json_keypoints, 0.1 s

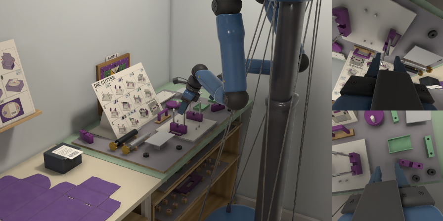R 307 -216 126, 50 0 -87, 0 -100 0, 38. L 327 94 154, 39 -1 -92, -17 98 -8, 38. Base. Camera -625 1845 1001, 47 -79 -39, -86 -52 1
{"right": {"points": [247.2, -217.1, 230.5, 306.8, -187.3, 126.5, 307.1, -245.6, 126.4]}, "left": {"points": [280.6, 95.0, 264.5, 321.9, 122.6, 151.4, 332.1, 65.3, 156.3]}, "base": [0.0, 0.0, 0.000]}

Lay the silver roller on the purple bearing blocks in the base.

{"right": {"points": [247.7, -217.3, 230.4, 307.2, -187.5, 126.4, 307.5, -245.8, 126.2]}, "left": {"points": [313.7, 117.2, 294.6, 337.9, 152.1, 176.0, 371.7, 84.5, 187.7]}}
